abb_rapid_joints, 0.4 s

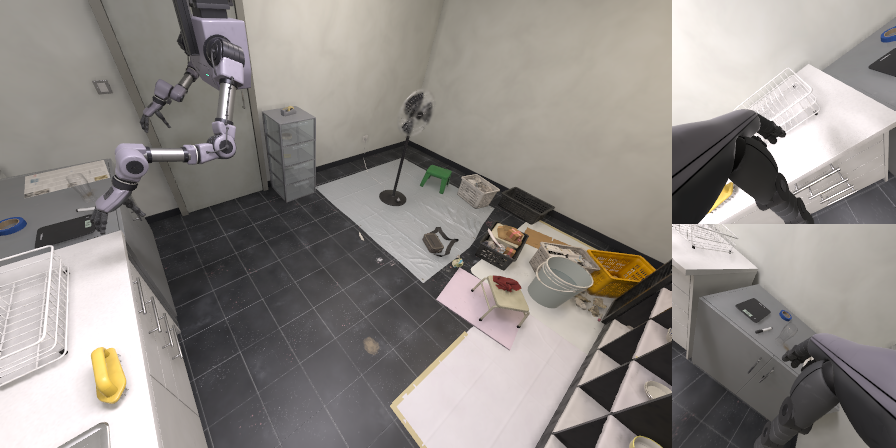R joints -51 62 133 2 -44 60, 303 -375 1130, 0 0 -100, 100 0 0, 96, tips 15 -12 123, 26 105 124, 5 106 125, -16 106 122, -40 102 103. L joints 22 22 84 23 -69 -3, 593 425 1130, 0 0 -100, -100 0 0, 96, tips 15 12 123, 26 -105 124, 5 -106 125, -16 -106 122, -40 -102 103. Torso joints 731. Base. Camera 483 1394 1747, -51 -55 -66, -77 64 6
T_ROB_R: MoveAbsJ [-51.5,61.8,133.2,2.0,-43.9,60.3], vmax, fine, tool0;
T_ROB_R: g_MoveTo 96.0;
T_ROB_R: Set_thumb [15.0,-12.0,123.1];
T_ROB_R: Set_index [25.9,105.4,124.4];
T_ROB_R: Set_middle [5.0,106.3,125.3];
T_ROB_R: Set_ring [-16.1,106.2,121.7];
T_ROB_R: Set_little [-39.7,102.0,103.2];
T_ROB_L: MoveAbsJ [21.8,22.2,83.6,23.0,-68.9,-2.6], vmax, fine, tool0;
T_ROB_L: g_MoveTo 96.0;
T_ROB_L: Set_thumb [15.0,12.0,123.1];
T_ROB_L: Set_index [25.9,-105.4,124.4];
T_ROB_L: Set_middle [5.0,-106.2,125.3];
T_ROB_L: Set_ring [-16.1,-106.3,121.7];
T_ROB_L: Set_little [-39.7,-102.0,103.2];
Set_torso [731.2];
Set_base [0.0,0.0,0.0];

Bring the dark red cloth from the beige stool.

T_ROB_R: MoveAbsJ [-51.6,61.8,133.2,1.8,-43.8,60.4], vmax, fine, tool0;
T_ROB_L: MoveAbsJ [21.7,22.2,83.7,23.0,-68.9,-2.5], vmax, fine, tool0;
Set_base [-123.1,42.4,1.5];
